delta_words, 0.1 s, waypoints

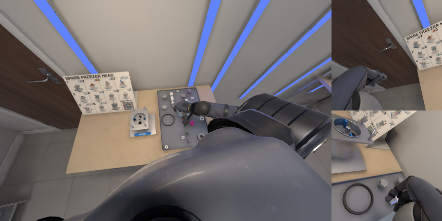R 88 651 315, -2 100 1, -71 -2 70, 29, tips 15 16 125, 15 78 125, 6 43 74, -10 40 66, -21 39 60. L -569 255 39, 0 100 0, 48 0 -88, 96, tips 15 12 123, 21 -106 124, 4 -106 125, -13 -107 122, -28 -104 102. Base. Head -29 62. Camera 791, 0 89 46, 100 0 0

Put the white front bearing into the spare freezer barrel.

R right 24 down 6 away 2 cw 8 close 1t500499500i500501500m500500500r500500500l500500499 L right 0 tipaway 0 B500500500 E504499
